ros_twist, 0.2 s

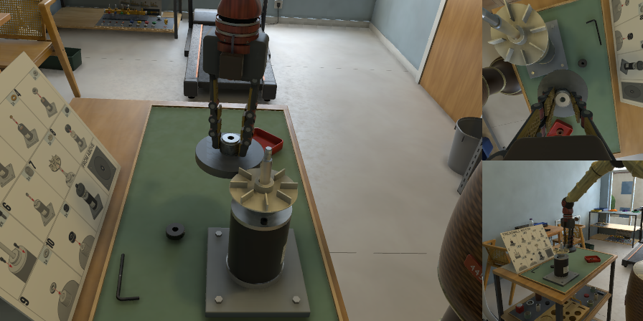R 607 -236 190, 0 0 -100, 90 -44 0, 34. Base. Camera 790 339 568, -27 -77 -57, -95 29 6

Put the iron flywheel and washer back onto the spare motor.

twist: {linear: {x: -0.005, y: 0.101, z: 0.240}, angular: {x: 0.03, y: -0.01, z: -1.52}}
gripper: {position: 0.000}
cmd_vel: {linear: {x: 0.000, y: 0.000}, angular: {z: 0.00}}
